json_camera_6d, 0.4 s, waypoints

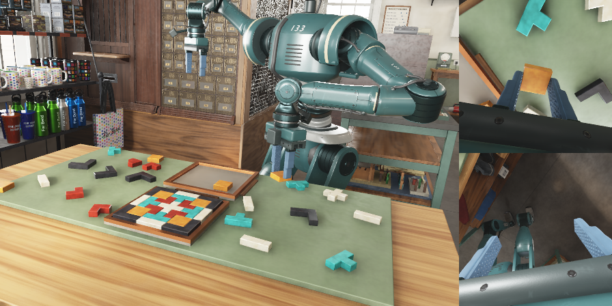R -127 -304 1420, -5 96 29, -49 -28 82, 110. L 135 46 991, -5 96 28, 50 27 -82, 39. Base. Camera 403, 5 -96 -29
{"right": {"position": [-0.127, -0.304, 1.420], "rotation": [-0.868, 0.099, -0.487, -0.494, -0.276, 0.825], "gripper": 0.110}, "left": {"position": [0.135, 0.046, 0.991], "rotation": [0.864, -0.100, 0.493, 0.500, 0.269, -0.823], "gripper": 0.039}, "base": [0.000, 0.000, 0.000]}

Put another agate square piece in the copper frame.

{"right": {"position": [-0.127, -0.304, 1.420], "rotation": [-0.868, 0.099, -0.487, -0.494, -0.275, 0.825], "gripper": 0.110}, "left": {"position": [0.058, 0.024, 1.059], "rotation": [0.554, -0.212, 0.805, 0.831, 0.194, -0.521], "gripper": 0.035}, "base": [0.000, 0.000, 0.000]}
